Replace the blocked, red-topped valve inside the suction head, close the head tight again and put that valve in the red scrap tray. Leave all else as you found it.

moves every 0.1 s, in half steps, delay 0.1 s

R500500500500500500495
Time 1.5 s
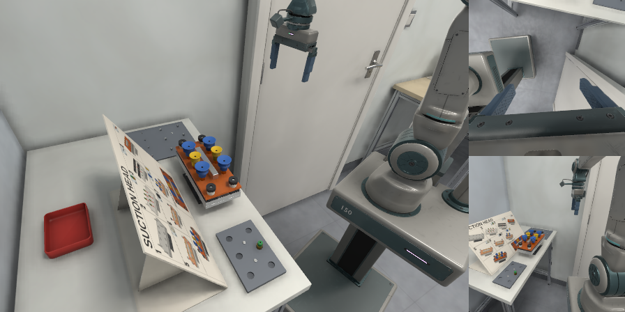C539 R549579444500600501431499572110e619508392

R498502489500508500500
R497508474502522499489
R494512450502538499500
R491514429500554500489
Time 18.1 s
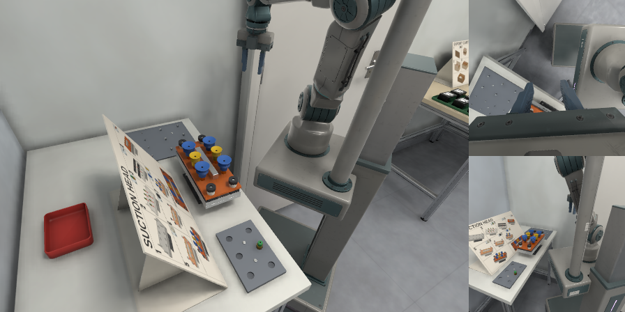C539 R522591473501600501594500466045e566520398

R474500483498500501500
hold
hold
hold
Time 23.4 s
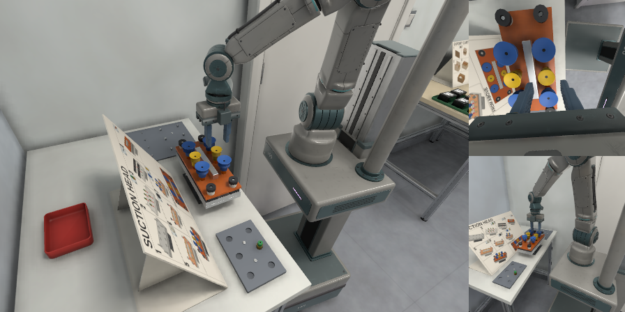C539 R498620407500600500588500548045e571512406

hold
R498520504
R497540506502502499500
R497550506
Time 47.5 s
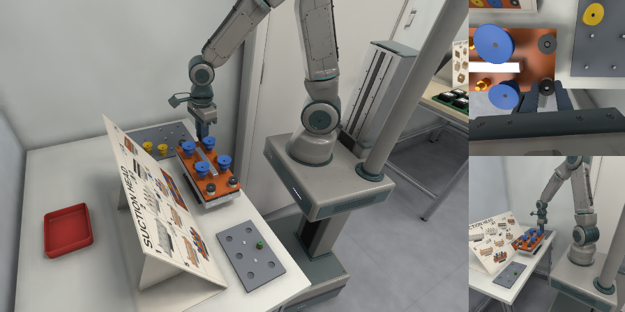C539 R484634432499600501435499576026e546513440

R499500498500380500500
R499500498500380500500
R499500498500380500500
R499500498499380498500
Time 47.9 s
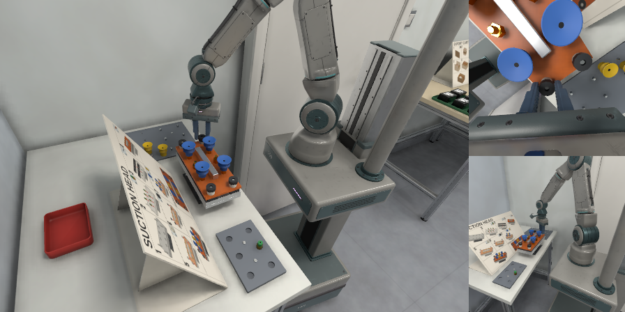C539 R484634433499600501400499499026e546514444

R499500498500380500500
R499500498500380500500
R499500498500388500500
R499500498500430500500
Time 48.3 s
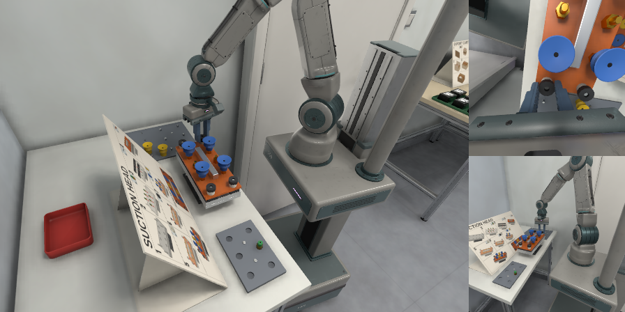C539 R484634433499600501436500423026e545514448

R500500500500474500500
hold
hold
R500500500500548500510
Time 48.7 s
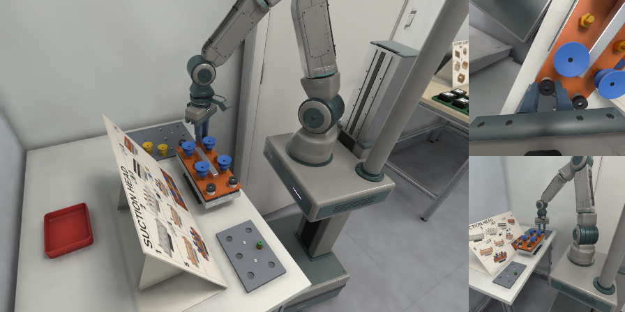C539 R484634433499600500454500411026e545515450

R502500499500596500500
R500500500500618500500
R500500500500620500500
R500500500500620500500
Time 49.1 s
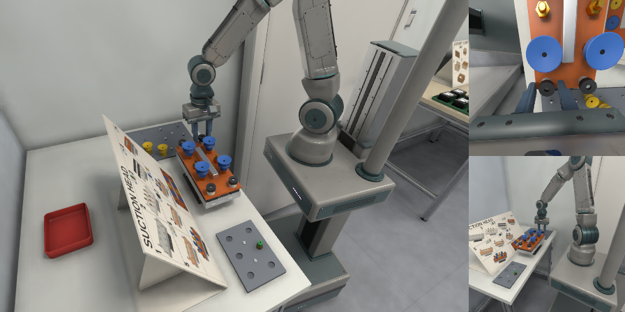C539 R484634432499600500409500458036e545514446

R500500500500620500500e501498486
R500500500500620500500
R501500502500620500500
R500500500500618500500
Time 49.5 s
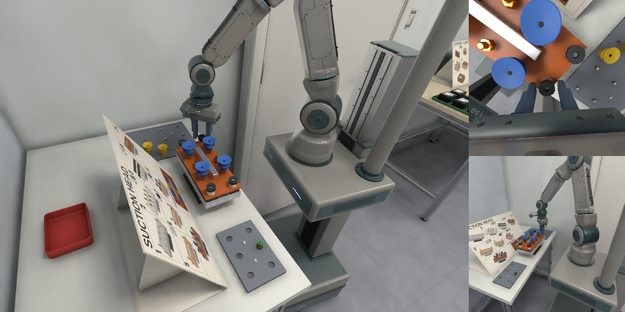C539 R484634432499600501410499543036e546513443

R500500500500618500500
R498500501500620500500
R500500500500620500500
R501498497500620500500
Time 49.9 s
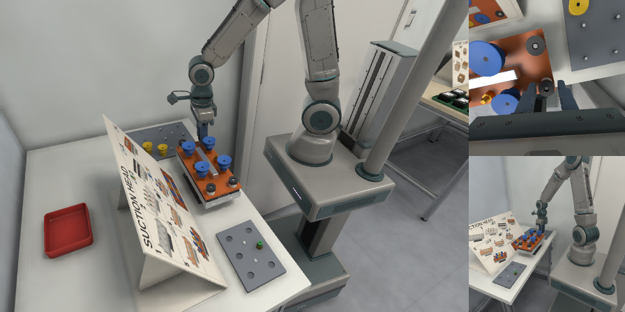C539 R484634432499600501475499597036e546513438

R502498499500620500500
R500500500500620500500
R500502500500618500500
R500500500500618500500
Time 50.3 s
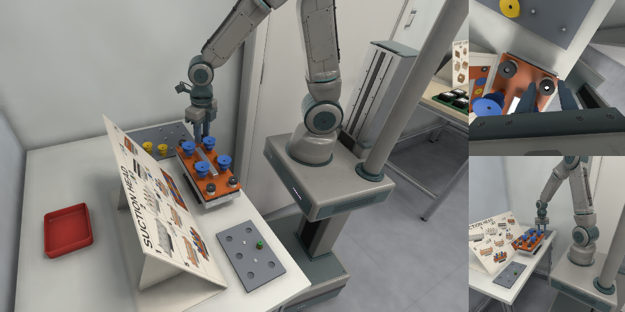C539 R484634432500600501558500581036e546513435

R500500500500620500500
R500500500500620500500
R500500500500620500500e500500493
R500500500500620500500
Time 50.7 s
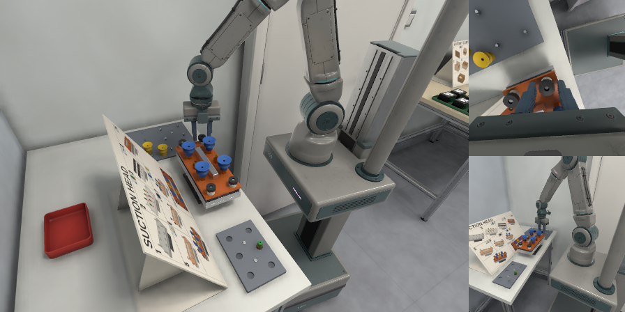C539 R484634432500600500600500508036e546513432

R501500502500620500500
R500500500500618500500
R500500500501602502464
R500500500501524502500
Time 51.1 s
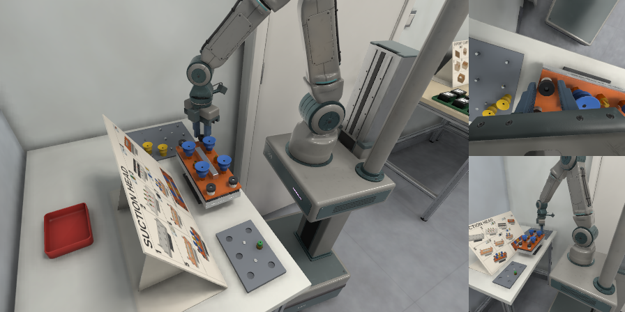C539 R484634432500600500571500430033e546513429

R500500500500436500500
R500500500500388500500
R500500500500380500500
R500500500500380500500
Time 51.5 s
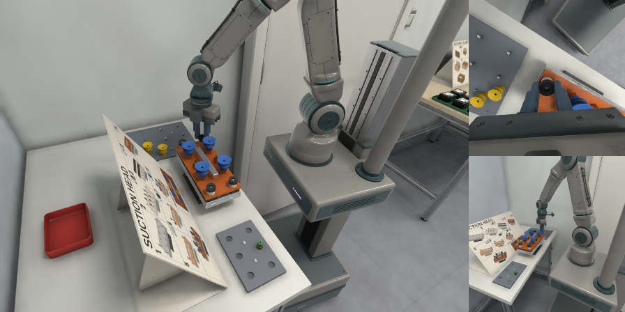C539 R484634432500600500594500467024e546513430

R500500500500380500500
R500500500500380500500
R500500500500380500500
R500500500500380500500
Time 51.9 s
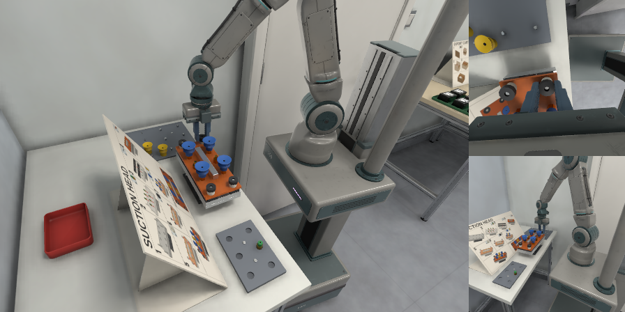C539 R484634432499600500586500551024e546513433

R500500500500380500500
R500500500500380500500e499500522
R500500500502380499500
R500500500502380499500
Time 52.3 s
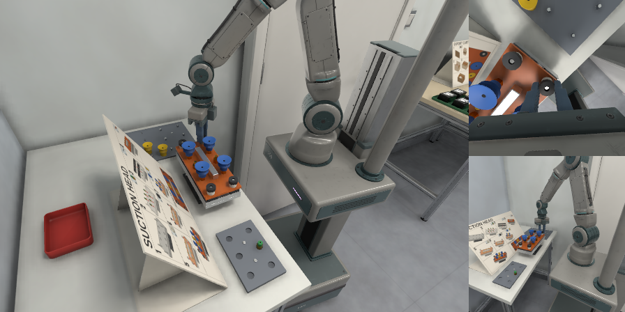C539 R484634432499600500516500599024e546513436

R500500500500380500500
R499500498500380500500
R499500498500380500500
R499500498500380500500
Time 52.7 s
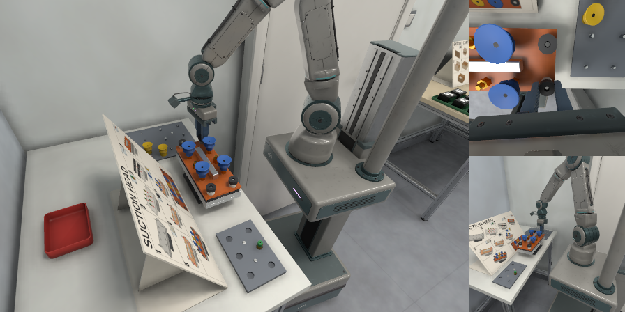C539 R484634432500600500435500576024e546513440

R499500498500382500500
R499500498500380500500
R499500498500380500500
R499500498500380500500
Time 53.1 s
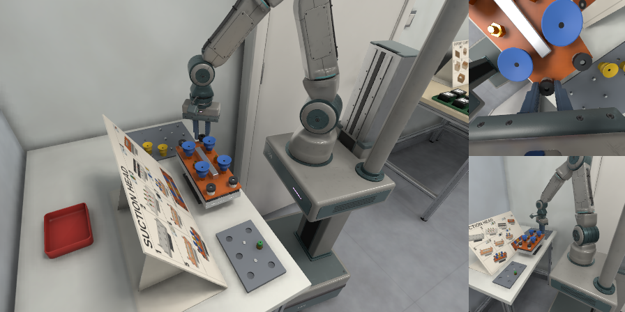C539 R484634433500600501400500499024e546514443

R501500497500380500500
R501500497500380500500e499506531
R502500499499388498500
R502500499499430498500
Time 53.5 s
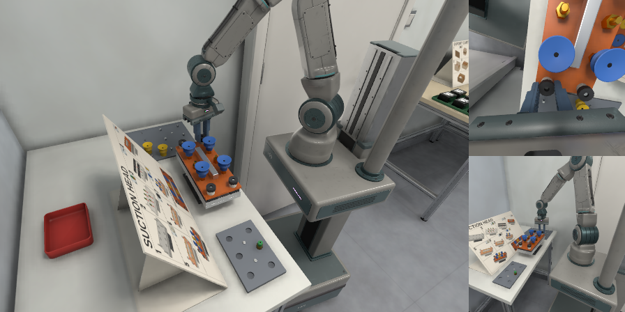C539 R484634433499600501436500423024e545514448

R502500499500474500500
hold
hold
R502500499500548500511
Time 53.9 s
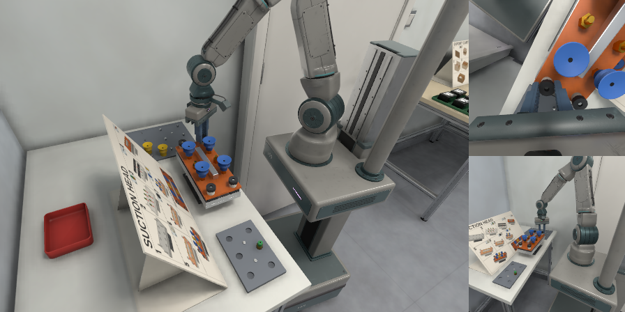C539 R484634433499600501454500411024e545515451

R502500499500598500500
R500500500500620500500
R500500500500620500500
R500500500500620500500
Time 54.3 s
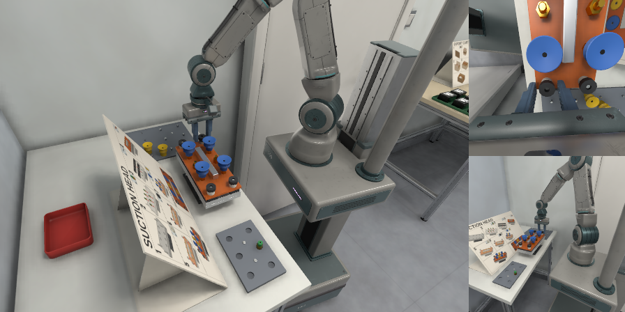C539 R484634432499600501409500458035e546514447

R500500500500620500500
R500500500500620500500
R500500500500620500500
R500500500500620500500
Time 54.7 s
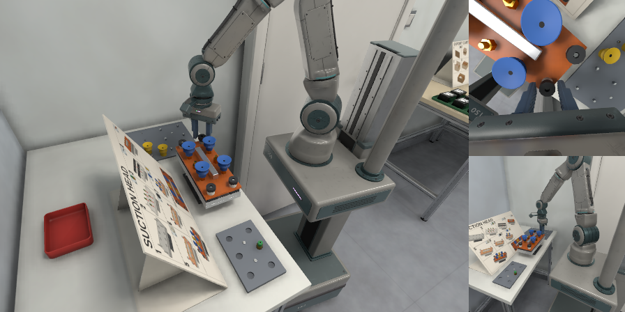C539 R484634432499600500410499543035e546513442

R500500500500618500500
R498500501500618500500
R498498501500620500500
R500498500500620500500
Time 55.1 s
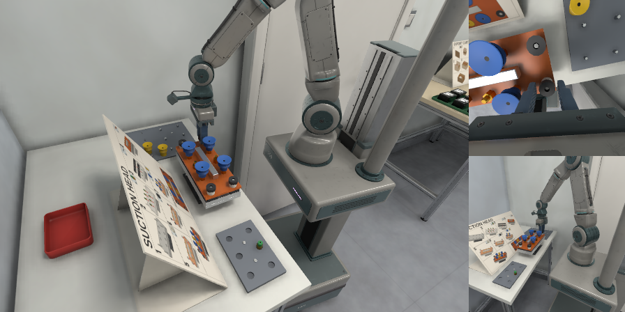C539 R484634432500600500475499597035e546513438

R502500499500620500500
R500500500500618500500e498500492
R500500500500618500500
R500500500500620500500
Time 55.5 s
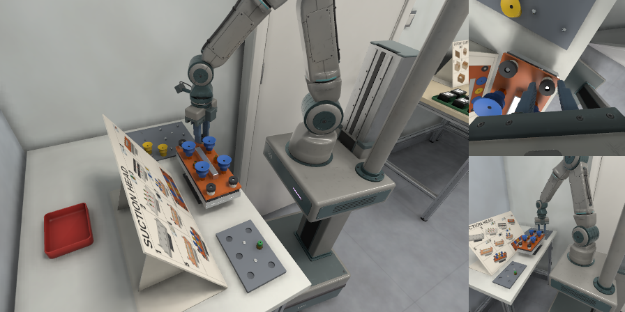C539 R484634432500600500558500582035e546513435

R500500500500620500500
R500500500500620500500
R500500500500620500500
R500500500500620500500
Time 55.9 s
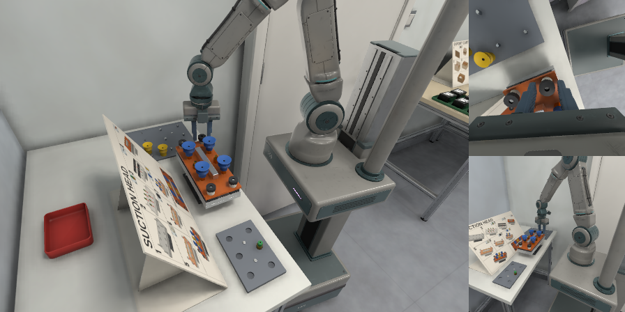C539 R484634432500600500600500508035e546513432

R500500500500618500500
R500500500500618500500
R500500500500604500465
R500500500500524500500
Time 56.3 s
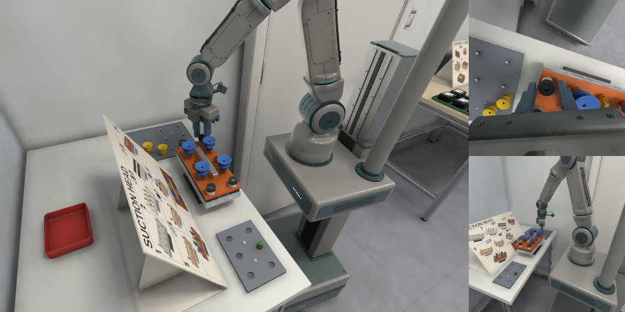C539 R484634432500600500571500430030e546513429

R500500500500436500500
R500500500500388500500e502500520
R500498500500380500500
R500498500500380500500
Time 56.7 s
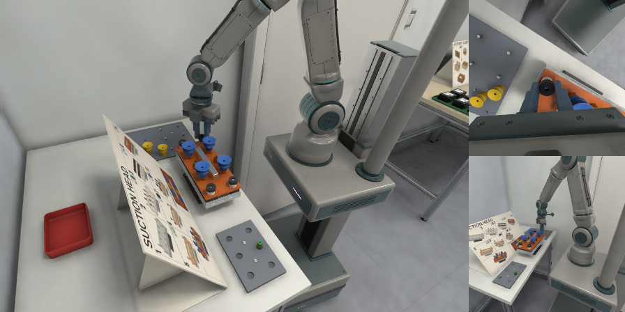C539 R484634432500600500594500467025e546513430

R500498500500380500500
R500498500500380500500
R500498500500380500500
R500498500500380500500
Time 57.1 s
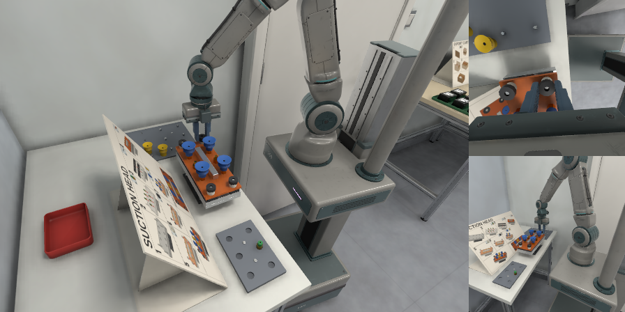C539 R484634432500600501586500551025e546513433

R500498500500380500500
R500498500500380500500
R500498500500380500500
R499498498500380500500
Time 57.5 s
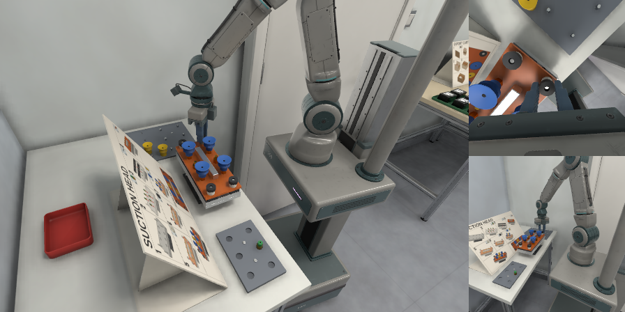C539 R484634432500600501516499599025e546513436

R499498498500380500500
R499496498500382500500e500500521
R499496498500380500500
R499496498500380500500
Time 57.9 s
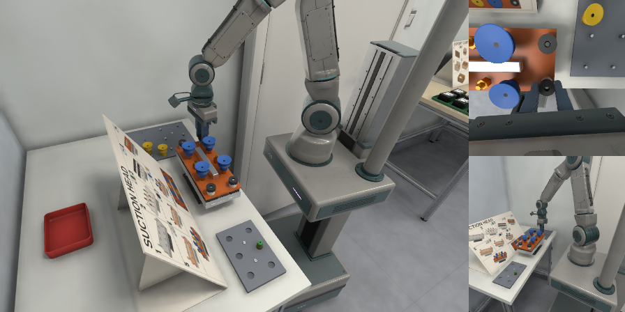C539 R484634432499600501444499583025e546513439

R499496498500380500500
R501496497500380500500
R501496497500380500500
R501496497500380500500
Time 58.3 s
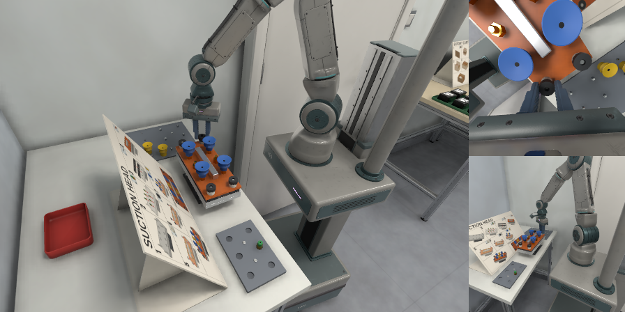C539 R484634433499600501400499499025e546513443

R502496499500380500500
R502500499499380498500
R500500500499390498500
R500500500500430500500
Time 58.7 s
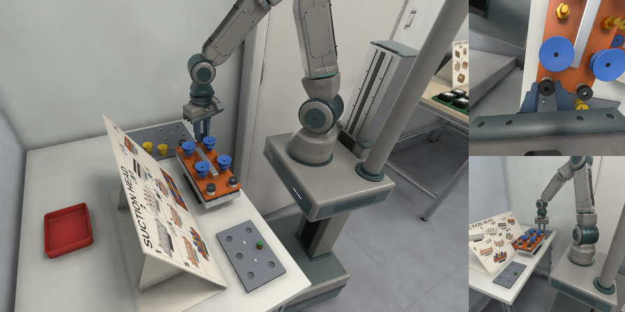C539 R484633432500600501437500423025e546514447

R500500500500472500500
hold
hold
R500478500500532500500
